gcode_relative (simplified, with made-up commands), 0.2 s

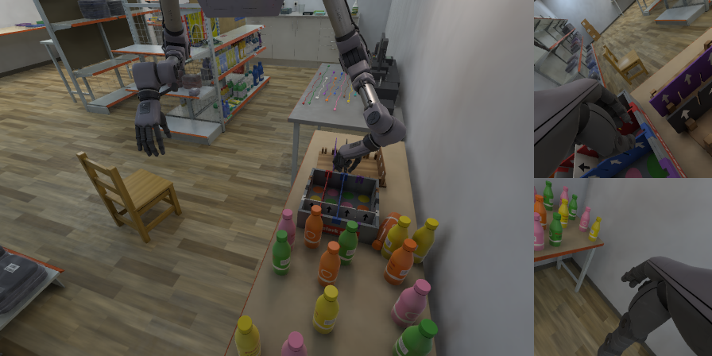R 266 -275 1066, 4 11 -99, 100 4 5, 96, tips 15 -12 123, 26 105 124, 5 106 125, -16 106 122, -40 102 103. L 215 367 904, 1 -6 -100, 37 93 -5, 20, tips 15 -29 124, 22 -64 125, 5 -64 125, -11 -40 65, -27 -38 59. Base. Camera 1009 70 1496, -78 -1 -62, 1 100 -2

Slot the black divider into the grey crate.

T2 G91 G1 X-48.7 Y16.4 Z0.2 A1.1 B-0.2 C2.5 S20.0
